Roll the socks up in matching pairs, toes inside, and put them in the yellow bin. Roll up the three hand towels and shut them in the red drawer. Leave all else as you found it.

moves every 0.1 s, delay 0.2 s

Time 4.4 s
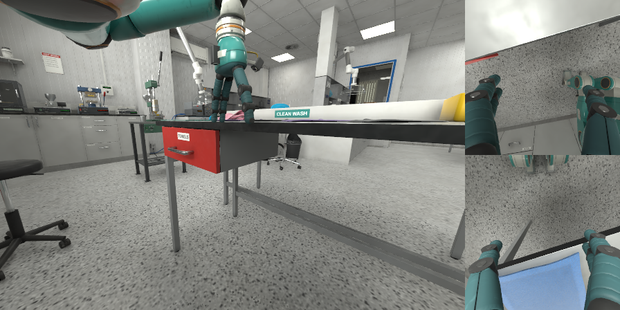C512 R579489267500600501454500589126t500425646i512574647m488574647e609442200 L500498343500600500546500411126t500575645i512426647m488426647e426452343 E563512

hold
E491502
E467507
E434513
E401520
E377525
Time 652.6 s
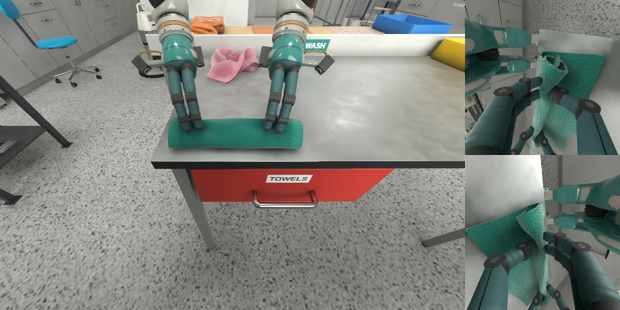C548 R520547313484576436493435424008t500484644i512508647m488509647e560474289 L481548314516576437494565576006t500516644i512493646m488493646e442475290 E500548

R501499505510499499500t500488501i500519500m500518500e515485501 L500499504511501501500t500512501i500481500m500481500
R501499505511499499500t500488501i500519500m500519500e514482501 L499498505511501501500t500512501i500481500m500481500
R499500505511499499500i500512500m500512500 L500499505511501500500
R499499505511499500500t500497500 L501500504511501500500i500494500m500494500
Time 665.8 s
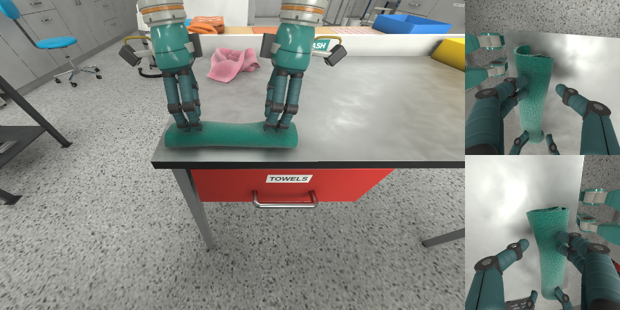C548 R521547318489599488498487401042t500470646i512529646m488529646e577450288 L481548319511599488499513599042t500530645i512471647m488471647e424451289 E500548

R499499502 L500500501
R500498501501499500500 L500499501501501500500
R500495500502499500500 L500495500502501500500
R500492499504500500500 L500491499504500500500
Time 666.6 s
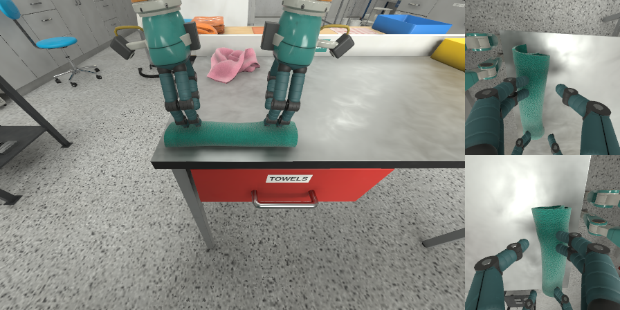C548 R520543318490599500500500400042t500470646i512529646m488529646e578443287 L481544320511599500500500600042t500530645i512471647m488471647e422444287 E500548

R500494498503500500500e499489498 L500494499503500500500
hold
L500499500
hold
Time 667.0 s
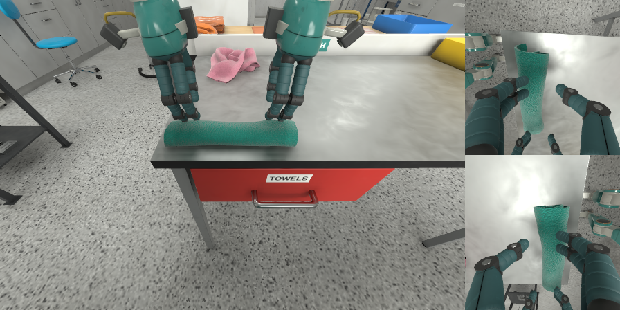C548 R520540318490599505500505400042t500470646i512529646m488529646e579438285 L481540319511599505501495600042t500530645i512471647m488471647e422439286 E500548

hold
R500495504502500500500 L500495503502500500500
R500490508504500500500 L500490508504500500500
R500485512506500500500 L500485513506500500500
R500483516508500500500 L501483516508500500500
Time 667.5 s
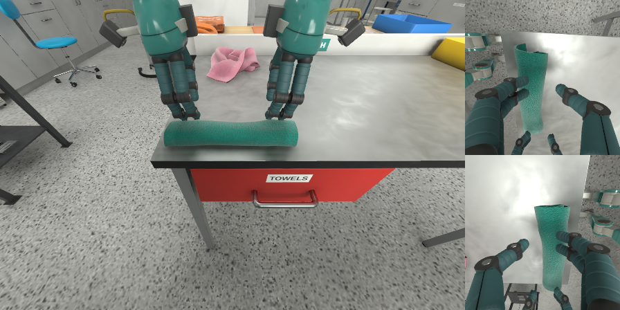C548 R520539318490599505500505400042t500470646i512529646m488529646e578437285 L481540319511599506500494600042t500530645i512471647m488471647e422438286 E500548

R500483520508500500500 L500484519508500500500
R500486521508500500500e496491497 L499486520507500500500e504491497
R501487521508500500500e496492498 L499488521507500500500
R502488521507500500500e498494498 L499488522507500500500
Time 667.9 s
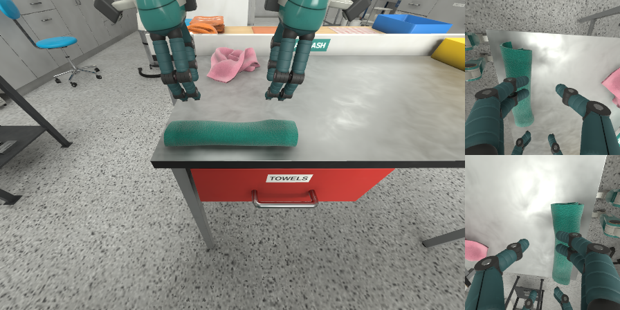C548 R520532325490598517500517401042t500470646i512529646m488529646e579433284 L481532327511598517500483599042t500530645i512471647m488471647e422434285 E500548

R504491523506500500500 L497491523507500500500
R503488525507500500500 L497489524507500500500
R504491525507501500500 L496491525507500500500
R504494524506500500500 L495494524506500500500
